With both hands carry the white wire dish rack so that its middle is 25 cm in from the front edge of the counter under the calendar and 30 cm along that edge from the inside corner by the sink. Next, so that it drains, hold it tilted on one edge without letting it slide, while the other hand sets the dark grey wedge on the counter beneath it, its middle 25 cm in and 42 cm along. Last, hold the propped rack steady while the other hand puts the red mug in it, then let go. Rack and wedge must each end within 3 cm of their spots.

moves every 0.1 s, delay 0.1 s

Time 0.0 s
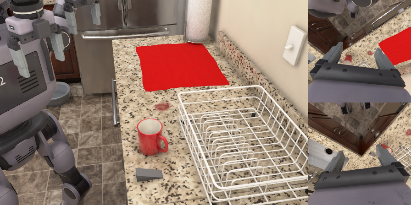C536 R431584403501600500558500581094e367543370 L441586475499600499559501581094e426551543

hold
R500502500 L500502500
R500508500e500508500 L500508500e500508500
R500516500e500517500 L500516500e500517500
R500522500e500521500 L500522500e500522500
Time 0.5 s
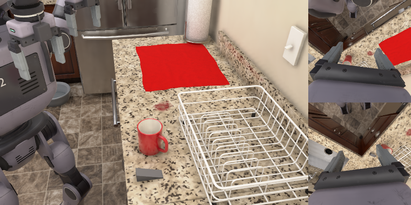C536 R430589403501600500558500581094e367547370 L441592475499600499559501581094e426555543

R500525500e500521498 L500526500e501522501
R500523500e500521498 L500524500e501521501
R500521500e500520499 L500521500e500520500
R500520500e500520500 L500519500e500520500
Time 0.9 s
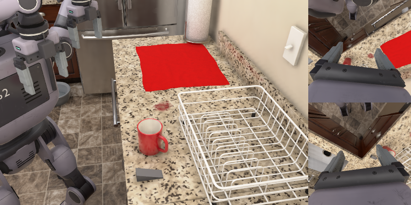C536 R431599404501600500558500581094e367556370 L441602475499600499559501581094e426564543

R500520500e500520501 L500519500e500520500
R500519500e500520501 L500519500e500520500
R500519500e500520501 L500519500e500520500
R500517500e500520501 L500517500e499519499
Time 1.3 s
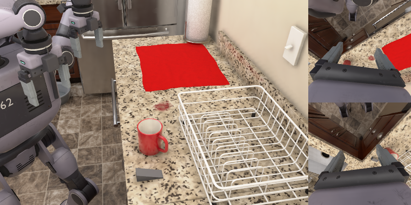C536 R431607403501600500558500581094e367565370 L441610475499600499559501581094e426573543

R500513500e500518502 L500513500e498517498
hold
hold
hold
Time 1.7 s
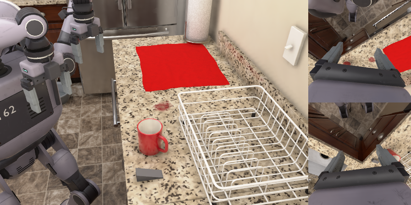C536 R430610404501600500558500581094e367570370 L441613475499600499559501581094e425577543

hold
hold
L503502496500494501460e505499496
L506504490501486502460e509496491
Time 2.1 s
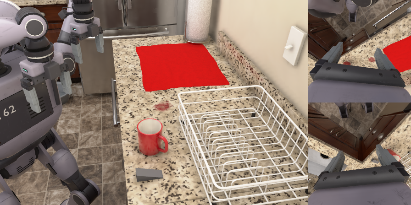C536 R430610404501600500558500581094e367570370 L442613473498600500553501585094e426577542

L510506484501479502460e512493486
L513507480501473503500e517494483
L516508476501467504500e525497480
L519510472500462504465e530500478
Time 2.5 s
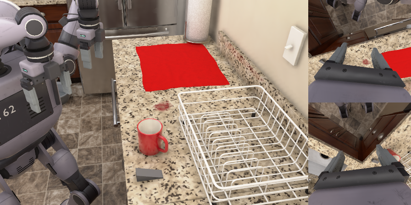C536 R430610404501600500558500581094e367570370 L447616465493600500518501598054e434574534

L519510470499461504500e530504480
L519510470498461505500e527504480
L520511469498460505500e525506482
L521511468497460504500e522507483
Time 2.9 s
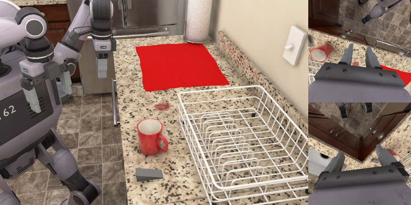C536 R431610404501600500558500581094e367570370 L457621450487599492452500588038e446576525

L521511467496460504500e521509484
L522510467495461503500e518508485
L523510467495461502500e514506486
L523510467494460502500e513505486
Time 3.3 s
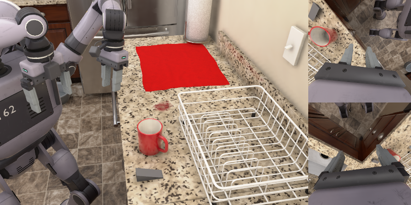C536 R431610403501600500558500581094e367570370 L466626435490597479410500544038e454579518

L523510467494460501500e514508486
L524510467494460500500e514508483
L525510467494461499500e514508481
L526510468494461498500e514509478
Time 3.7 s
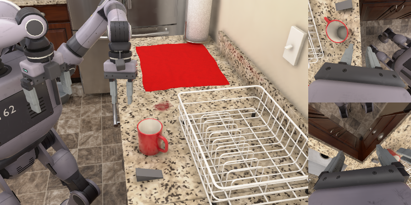C536 R431610404501600500558500581094e367570370 L477630421505595470401501486038e461582509

L524509470494464498500e513510477
L521508473494469498500e511510477
L517510479496476498500e507506481
L512513486497482498500e507508486
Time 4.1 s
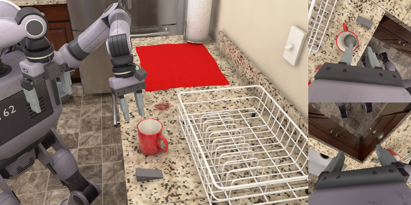C536 R431610403501600500558500581094e367570370 L485635410520593470416500445038e466586499

L506516493498491499500e507510493
L502516498e505507498
L501509500500500499500e503503500
hold
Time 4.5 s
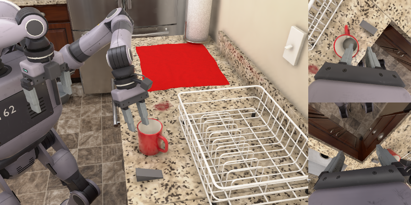C536 R431610404501600500558500581094e367570370 L486640409522593470419500441038e468589498

L500501500500500500500
hold
hold
L502505499
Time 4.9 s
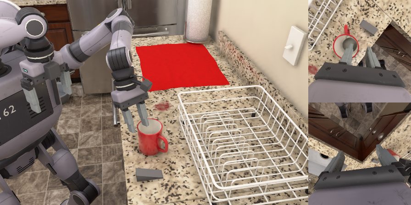C536 R431610403501600500558500581094e367570370 L486641409522593470419500441038e468589497

L504512498
L503516499
L501517500
L500517500
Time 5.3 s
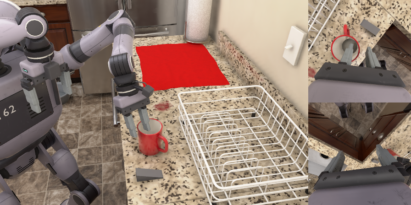C536 R431610404501600500558500581094e367570370 L488648408522593470419500441038e469591497

L500516500
L500514500
L499512500
L499508500
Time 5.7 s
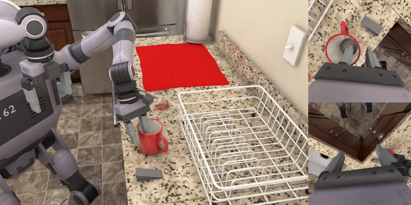C536 R431610404501600500558500581094e367570370 L487653408522593470419500441038e470593496

hold
hold
L500499500500500500462
hold
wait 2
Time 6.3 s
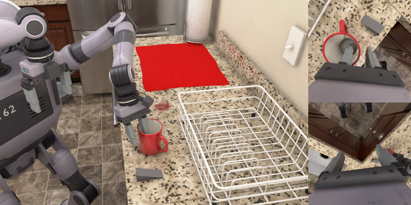C536 R431610404501600500558500581094e367570370 L487654408522593470419500441014e470593496

hold
hold
hold
L500502500
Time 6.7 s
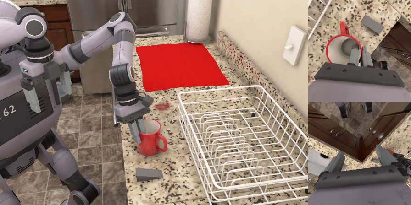C536 R430610403501600500558500581094e367570370 L487653408522593470419501441012e470592496

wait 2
L500493500
L499483502e499499505
L497476512499502500500
L493476525500505499500
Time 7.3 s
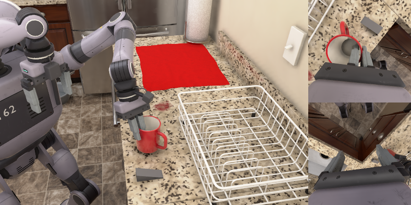C536 R431610403501600500558500581094e367570370 L487647412521593469418499443012e470592500

L490485536500507499500
L488496544500508500500
L487501548501509501500
L487501549501509500500e493522549
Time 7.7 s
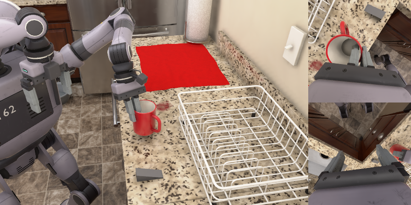C536 R431610404501600500558500581094e367570370 L481644432517593466411499454012e467595520

L486500548501508500500e491527548
L487500548501508500500
L487501549501509500500
L486501549501509500500
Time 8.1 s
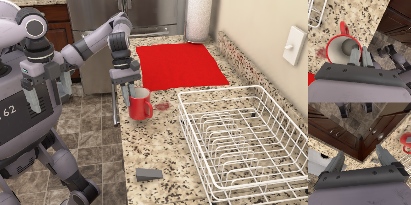C536 R431610403501600500558500581094e367570370 L476645450514593465407500464012e462609540

L486501549500508500500
L487501548500508500500
L487501548501508500500
L487501548501508500500
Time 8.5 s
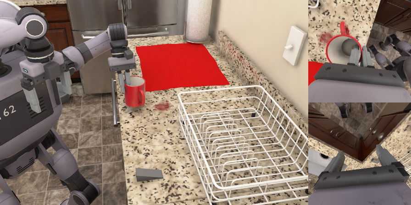C536 R431610404501600500558500581094e367570370 L471645472509592463403500476012e453630554

L487500549501508499500
L488501547501508499500e480540507
L490504539501507499500e480531506
L492508529502505499500e479520508
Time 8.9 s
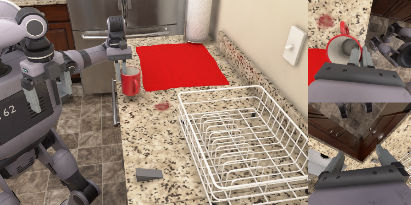C536 R431610404501600500558500581094e367570370 L465647493507592462401502488012e444649558

L495510517e481510508
L498512506e486507506
L500512501e489506504
L500510500e491505504
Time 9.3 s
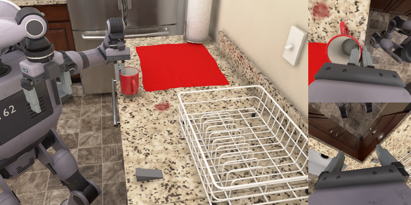C536 R431610404501600500558500581094e367570370 L464652496506593463401502489012e437653560

L500504500e495502503
L500500500
hold
hold
L500501500499500500524
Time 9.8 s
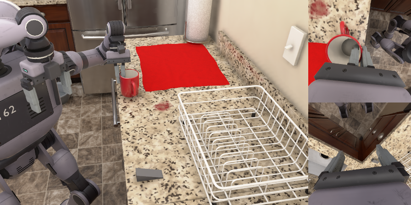C536 R431610404501600500558500581094e367570370 L464653496506593464401503489012e436653561

hold
hold
L500501500500501500500
hold
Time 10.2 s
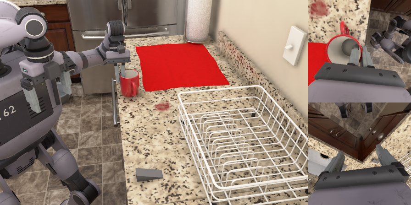C536 R431610403501600500558500581094e367570370 L464653496507593463401503489030e436653561

L500500500
L500498500
L500491500e503492501
L500483500e506484502
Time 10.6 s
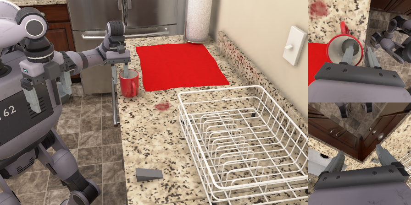C536 R431610404501600500558500581094e367570370 L464652496506593463401503490036e436652561

L500474500e512480500
L500466499499499500500e518478496
L501461493497498499500e520475494
L501460486493495498520
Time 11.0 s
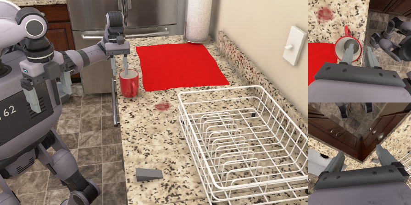C536 R431610404501600500558500581094e367570370 L464639496507592462401503489036e443642560

L502462473486491497500
L502465462479488496500
L502469461479487496500
L502475466482489497500
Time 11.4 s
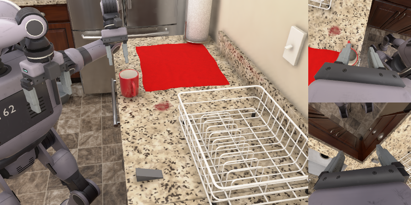C536 R431610403501600500558500581094e367569370 L465623483518581444404503474056e448635557

L502482475486492497500
L501488484490494498500
L501493492494497499500
hold
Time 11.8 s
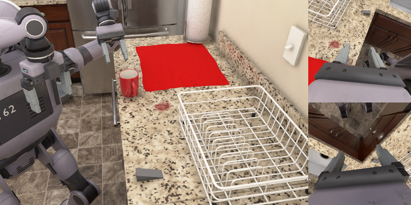C536 R431610404501600500558500581094e367569370 L465616473527569433407500462056e449633557

L500500500
hold
hold
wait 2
Re500501500 Le504502497
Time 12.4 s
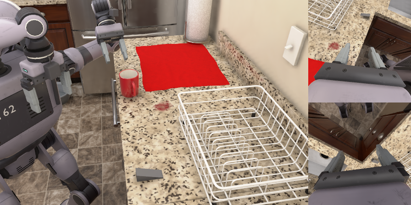C536 R431610403501600500558500581094e367569370 L465616473527568432407500462056e449633557

hold
hold
Le505501496
Re499500500 Le506503495
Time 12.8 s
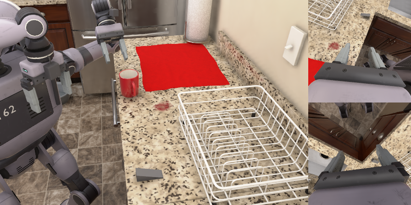C536 R431610403501600500558500581094e367570370 L465616473527568432407500462056e450634556

hold
Le504501496
hold
Le504503497
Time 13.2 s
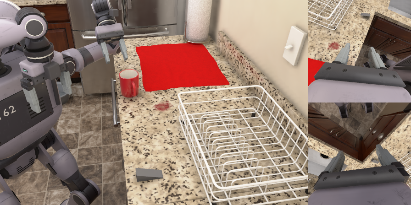C536 R431610403501600500558500581094e367570370 L465616473528568432407500462056e452635554

Le506504495
Le507504494
Le506502494
L500500499e506503495
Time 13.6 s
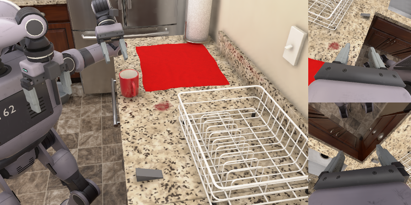C536 R431610404501600500558500581094e367570370 L465616473528568432407500462056e455637552

Le507504494
Le510505490
Le512507488
Le513507486
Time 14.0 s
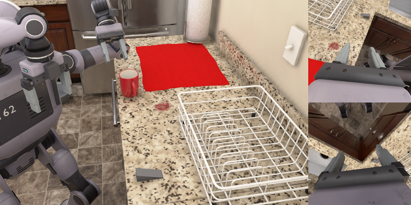C536 R431610404501600500558500581094e367570370 L466616473528568432407500462056e459639548

Le514507484
Le516507480
Le518507475
Le517507475
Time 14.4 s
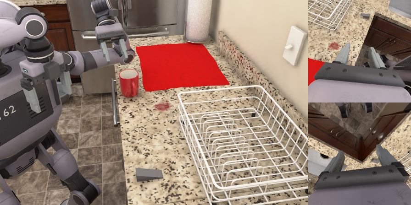C536 R431610403501600500558500581094e367570370 L466616473528568432407500462056e466643539

hold
hold
hold
L504498493502495501500e493485514
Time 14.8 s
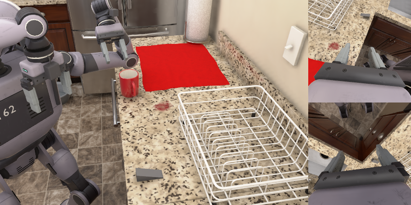C536 R431610404501600500558500581094e367570370 L466616473528568432407500462056e468643536

L508496486503489502500e484467528
Re500500500 L509496486503487502500e488467520
Re500500500 L510496488502488502500e502477498
L510496487502488503500e515486479
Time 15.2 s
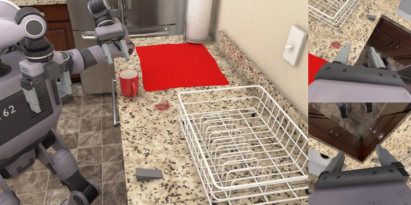C536 R431610404501600500558500581094e367570370 L470614467537573442417499445056e465631541

L509496486502488503500
L508496486502489502500
L509497485503488502500e511483477
L511499477504483503500e508473478
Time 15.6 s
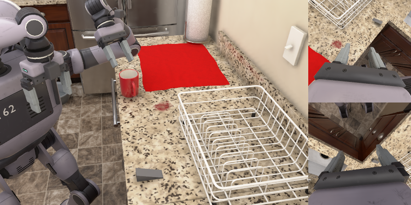C536 R431611404501600500559500581094e367570370 L474613460544577454429498430056e473625529

L514501469504479504500e507467472
L514504463504478505500e505465469
L513513456503479505500e503467465
L512521450502480505500e500468463
